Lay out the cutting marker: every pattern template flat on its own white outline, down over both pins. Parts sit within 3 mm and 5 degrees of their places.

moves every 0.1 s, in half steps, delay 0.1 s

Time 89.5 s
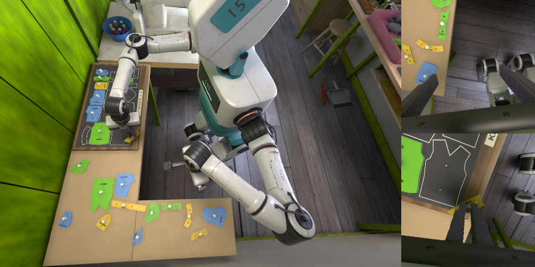C566 R436729344500600500598500519012e447661417 L509699290500600500466500594128e571637246

L502500499 B496500490
R500500497500498500500 B494500503
B483499518
B467499532
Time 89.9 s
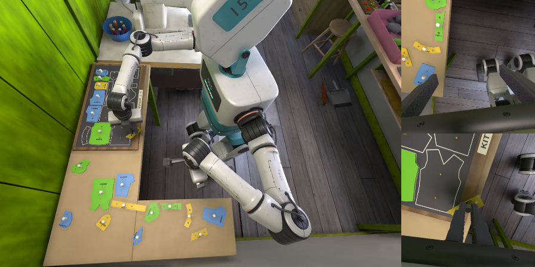C566 R438729347501600500598499519012e451661422 L510699291500600500468500595128e569638246

R504496499 L508498501 B454498544
B446498551
B444498552
R500500500 B448498549
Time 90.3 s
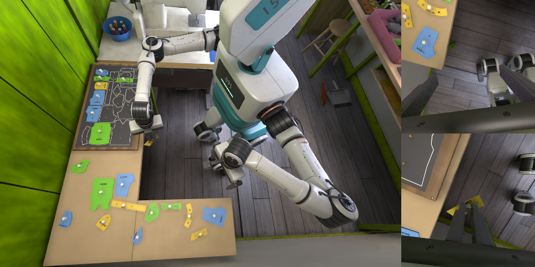C566 R464729339500600500595500532012e464661415 L543699294500600500455500589128e603638255

B457498541
L497500500 B470499529
R496502501 B486499514
R494502502 L494502499
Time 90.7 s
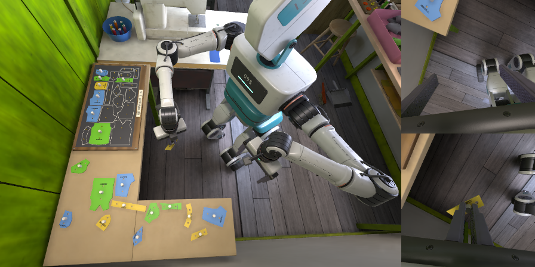C566 R486729335500600500591500542012e479661410 L569699299499600500445500584128e637638269

hold
hold
hold
hold
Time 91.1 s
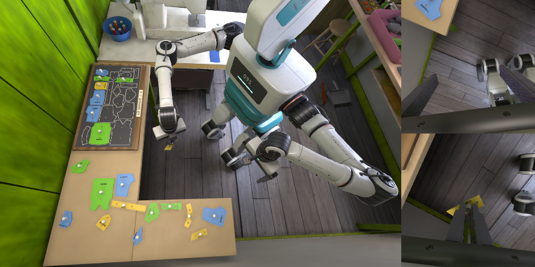C566 R484729335500600500591500542012e478661410 L568699299500600500445500584128e637638270

hold
hold
R495500512500508500500
R484500528500518500500
R474500547500530500500
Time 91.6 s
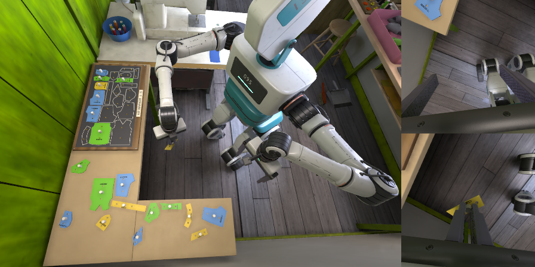C566 R484729336500600500592500540012e478661411 L568699299500600500445500584128e637638270

R467500564500542500500
R458500581502552499500
R450500593502560499500
R446500599502564499500
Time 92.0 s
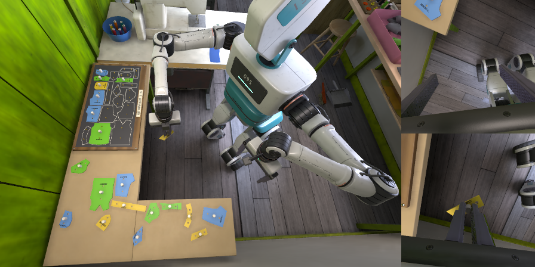C566 R477729350500600500599500511012e474661425 L568699299500600500445500584128e637638270

R448500600500564500500
R449500599500564500500
R448500597502564499500
R448500597502564499500
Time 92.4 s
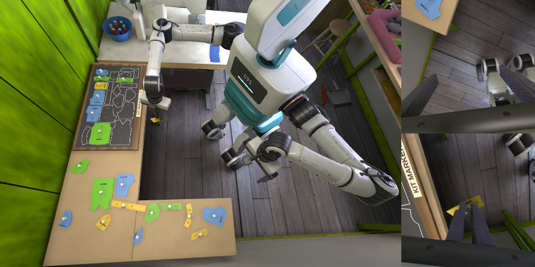C566 R465729371500600499593500462012e472661447 L568699299500600500445500584128e637638270

R448500597503564500500
R448500597503564500500
R448500597500564500500
R449500599500564500500e526492572
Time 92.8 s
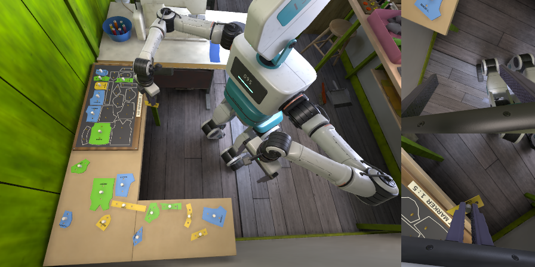C566 R452729396500600500559499419012e477662469 L568699299500600500445500584128e637638270

R449500599503564500500
R448500597503564500500
R446500599501562502500
R446500599500562500500
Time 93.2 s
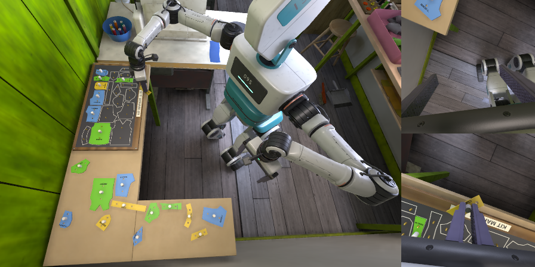C566 R442729415500600500519500402012e481661479 L568699299500600500445500584128e637638270

R450500596500562500500
R453502588501558502500
R457506580501552502500
R464510566501544502500
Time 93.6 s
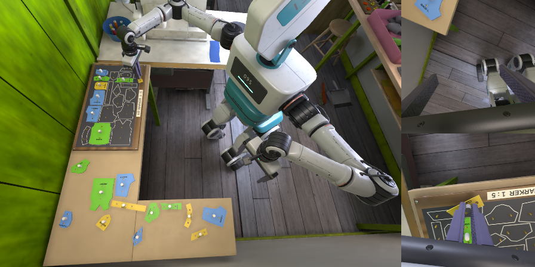C566 R431729436500600499472499404012e486661487 L568699299500600500445500584128e637638270

R472514551501534502500
R481516537501524502500
R486518524500516500500
R493518514500508500500
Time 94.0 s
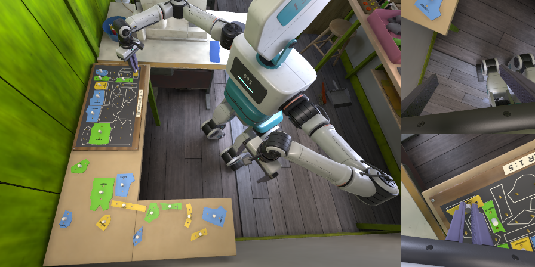C566 R425732448500600500447500415012e488662489 L568699299500600500445500584128e637638270

R497514505
hold
R500502500
hold
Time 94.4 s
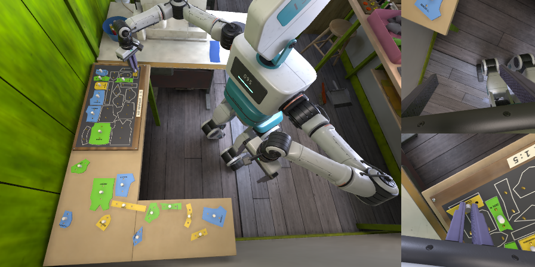C566 R424735450500600500444500417012e488662489 L568699299500600500445500584128e637638270

hold
R502506499500502500500
R502512499
R500516500
R500516500
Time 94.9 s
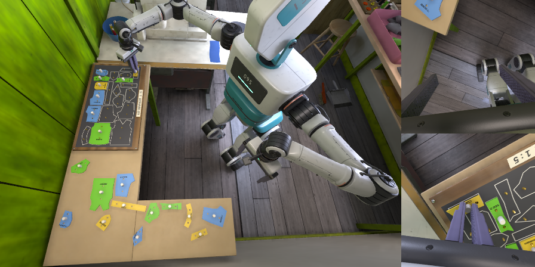C566 R424736450500600500443500418012e488663489 L568699299500600500445500584128e637638270

R500514500
R500512500
R500508500
hold
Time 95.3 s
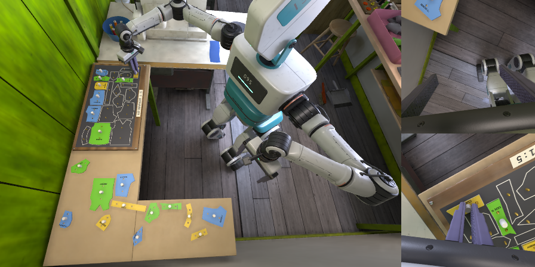C566 R424739450500600500444500417012e488664489 L568699299500600500445500584128e637638270

hold
R500502500500500500514
hold
hold
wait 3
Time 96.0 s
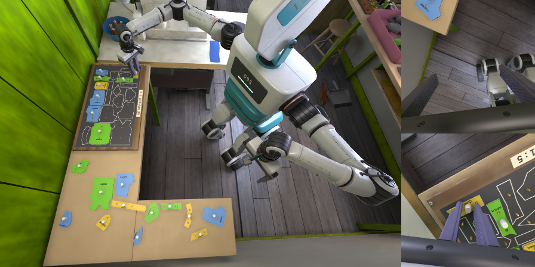C566 R424740450500600500443500417026e488664489 L568699299500600500445500584128e637638270

R499498498
R499494498
R502480499
R504462499
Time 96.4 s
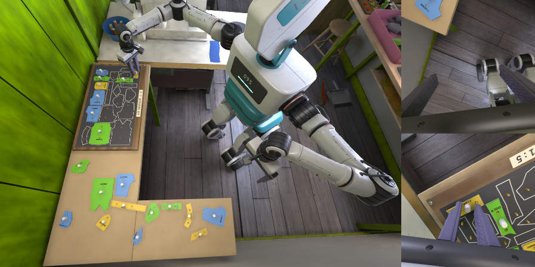C566 R424739449500600500444500417026e488664489 L568699299500600500445500584128e637638270

R515458496
R528466490500498500500
R540476485
R547484482502496499500
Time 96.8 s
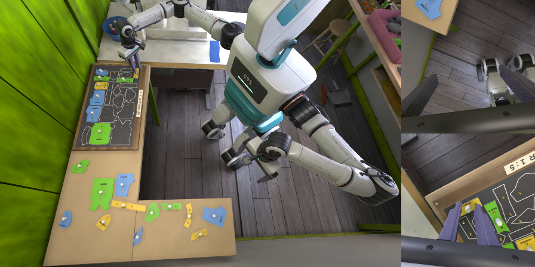C566 R428731448499600500444499417026e489662491 L568699299500600500445500584128e637638270

R543490483
R531496487499496498500
R518500493
hold
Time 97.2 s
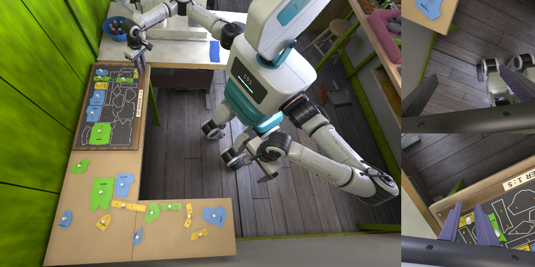C566 R436729445499600500446500416026e492661495 L568699299500600500445500584128e637638270

R502500499
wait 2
B502500503
B506500512
B512500526
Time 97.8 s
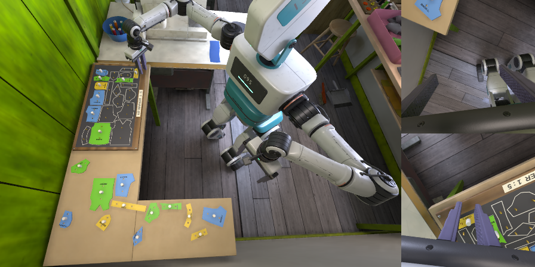C566 R437729444500600500447500415026e492661495 L568699299500600500445500584128e637638270

B518501540
R499500496 B523501551
L502500499 B527501560
L502500499 B530502567
